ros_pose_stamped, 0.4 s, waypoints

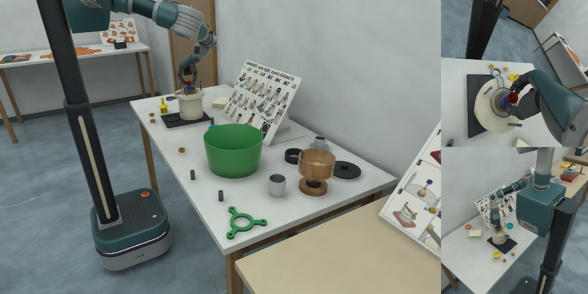R 414 -50 930, -1 0 -100, -74 67 1, 31, tips 14 24 125, 23 69 125, 6 70 125, -10 40 66, -21 39 59. Base. Camera -42 -1395 1333, 36 80 -48, 90 -43 -4
pose: {position: {x: 0.4135, y: -0.0504, z: 0.9301}, orientation: {x: 0.406, y: -0.914, z: -0.002, w: 0.004}}
gripper: {position: 0.0313}
thumb: {thumb_x: 0.0144, thumb_y: 0.0235, thumb_z: 0.1245}
index: {index_x: 0.0233, index_y: 0.0695, index_z: 0.1255}
middle: {middle_x: 0.0062, middle_y: 0.0702, middle_z: 0.1250}
ring: {ring_x: -0.0098, ring_y: 0.0402, ring_z: 0.0658}
little: {little_x: -0.0213, little_y: 0.0389, little_z: 0.0592}
base: {forward: 0.0000, left: 0.0000, turn_left: 0.000}

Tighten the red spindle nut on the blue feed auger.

pose: {position: {x: 0.4153, y: -0.0496, z: 0.9303}, orientation: {x: 0.759, y: -0.651, z: -0.004, w: 0.005}}
gripper: {position: 0.0318}
thumb: {thumb_x: 0.0145, thumb_y: 0.0234, thumb_z: 0.1246}
index: {index_x: 0.0233, index_y: 0.0694, index_z: 0.1255}
middle: {middle_x: 0.0062, middle_y: 0.0709, middle_z: 0.1250}
little: {little_x: -0.0206, little_y: 0.0390, little_z: 0.0589}
base: {forward: -0.0001, left: 0.0000, turn_left: 0.000}
